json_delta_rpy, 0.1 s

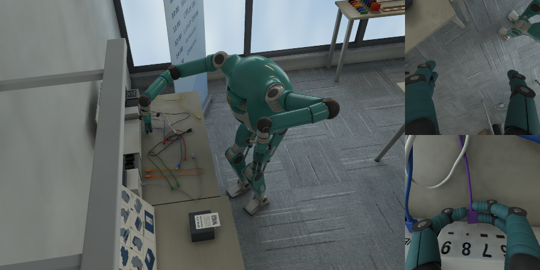R 571 -350 771, 4 -4 -100, 33 94 -2, 12, tips 0 -17 129, 12 7 130, -12 15 130. L 331 422 995, 1 1 -100, -86 -51 -1, 126, tips 0 75 145, 12 -74 147, -12 -74 147. Base. Camera 1191 1276 2312, -39 -62 -69, -82 57 -5

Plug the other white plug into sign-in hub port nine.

{"right": {"position": {"x": 0.6, "y": 5.1, "z": 1.5}, "grip": 0.00}}
